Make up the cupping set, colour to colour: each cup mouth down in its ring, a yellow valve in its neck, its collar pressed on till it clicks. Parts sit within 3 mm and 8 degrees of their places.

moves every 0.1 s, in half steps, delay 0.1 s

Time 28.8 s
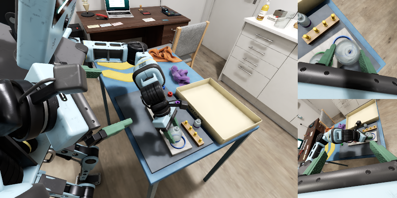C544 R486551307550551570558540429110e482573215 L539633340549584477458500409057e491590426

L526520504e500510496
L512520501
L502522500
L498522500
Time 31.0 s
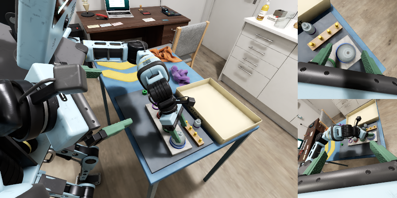C544 R486551307550551570558540429110e482573215 L544628342550584478460500409075e491589426

L541468545498476498500
L552490558498470496495
L557510566500466496500e495498514
L557524568500464496497e498506506
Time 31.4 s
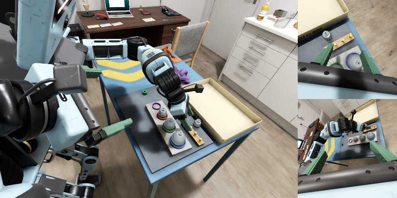C544 R486551307550551570558540429110e482573215 L553622352554583488478500402070e491585427

L556536564500466496500e498514504
L548546558500470496495
L531544538500478496500
L517538519500488498500
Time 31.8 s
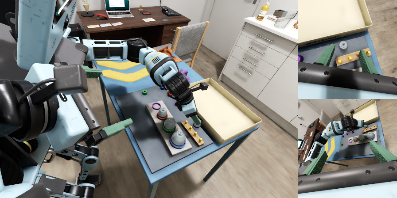C544 R486551307550551570558540429110e482573215 L565631365557582501502500400062e491587428

L506522506500494498500
hold
hold
hold
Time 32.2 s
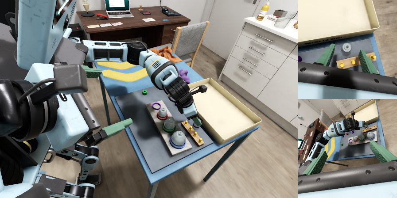C544 R486551307550551570558540429110e482573215 L566635367558581504507500400062e491590428

L508510501
L516524501
L520542501
L518550501
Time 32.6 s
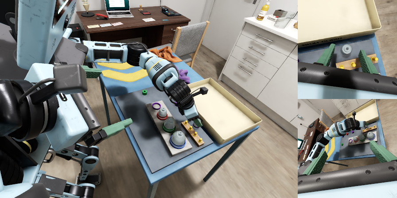C544 R486551307550551570558540429110e482573215 L568638367558581504507500400062e491591427

L510544501
L504530500
L500516500
hold
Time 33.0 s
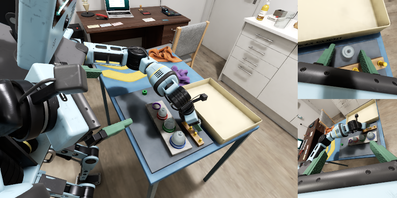C544 R486551307550551570558540429110e482573215 L570647367558581504507500400062e491596425

hold
L500500500500500500467
hold
hold
hold
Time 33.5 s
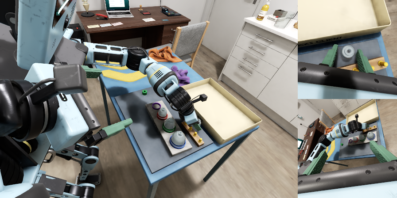C544 R486551307550551570558540429110e482573215 L570647367558581504507500400041e491597425

hold
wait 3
L500482500
L500464500
L498444500
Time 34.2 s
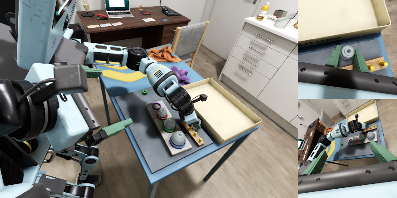C544 R486551307550551570558540429110e482573215 L570646367558581504507500400033e491596425

L494432502
L483430509500502500500
L469440518500504502500e491464535
L452450527500504502500
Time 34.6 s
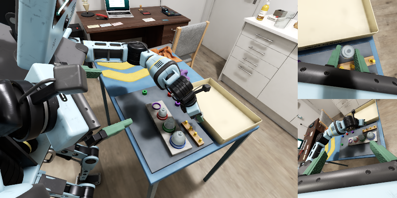C544 R486551307550551570558540429110e482573215 L568632368558581503506500400033e491590427

L437460536500506500500
L423470543500508500500
L413480546500508500500
L408490548500508502500
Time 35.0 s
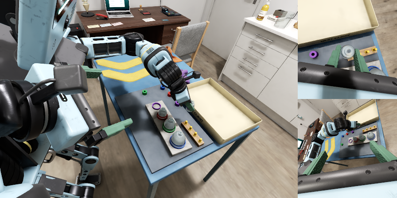C544 R486551307550551570558540429110e482573215 L555623375559581501501500400033e485585441

L408498550500510502500e442496578
L412508548500508502500e441498570
L419518542500506502500
L433532533500506502500
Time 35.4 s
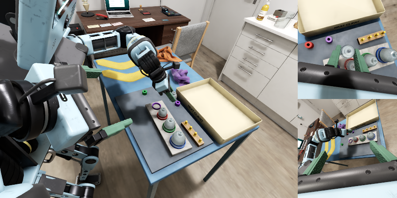C544 R486551307550551570558540429110e482573215 L536621386559581497495500400033e474584458

L452542525
L473542514500504500500
L485538507
L494522504
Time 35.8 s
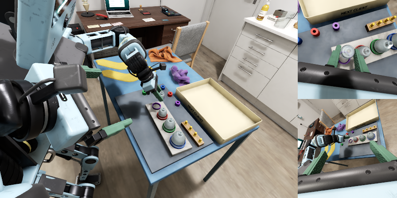C544 R486551307550551570558540429110e482573214 L525629391558581495491500400033e465588465

L498508500
hold
hold
L490510497
